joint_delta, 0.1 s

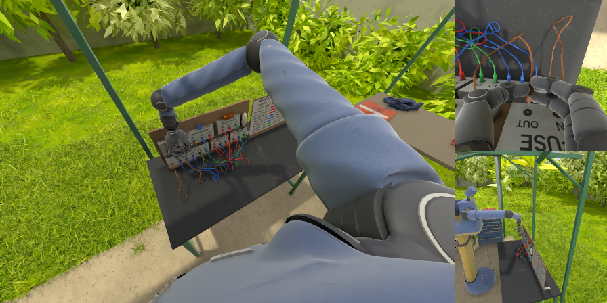R joints 96 18 -116 94 -65 3 67, 781 -12 222, 2 1 -100, -15 99 0, 1, tips 0 -14 159, 15 8 161, -15 11 161. Torso joints 926. Base. Head -23 49. Camera 132 -35 919, 60 -26 -76, -40 -92 0

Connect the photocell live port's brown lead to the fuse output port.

R507498492501508503503499t500518489i500486492m500485491 T495 B500500500
